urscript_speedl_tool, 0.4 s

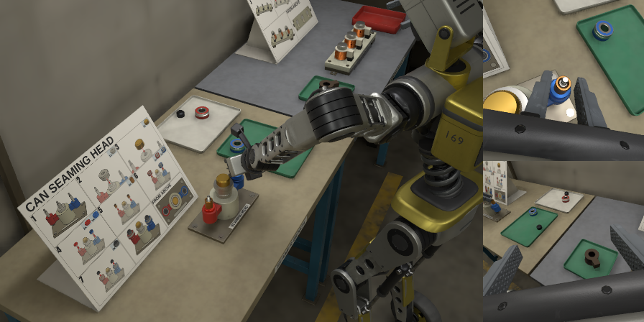R 478 681 1502, -93 34 -12, -16 -9 98, 110. L -18 880 1026, -32 68 67, 90 0 43, 29. Base. Camera 1004, -1 65 76, 100 1 0

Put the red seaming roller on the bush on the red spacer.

speedl(in_tool([0.000, 0.000, 0.000, 0.00, 0.00, 0.00]), a=5) # right
rq_move(0) # right
speedl(in_tool([0.094, 0.019, 0.018, 0.05, 0.00, -0.04]), a=5) # left
rq_move(188) # left
set_base([0.000, 0.000, 0.000])
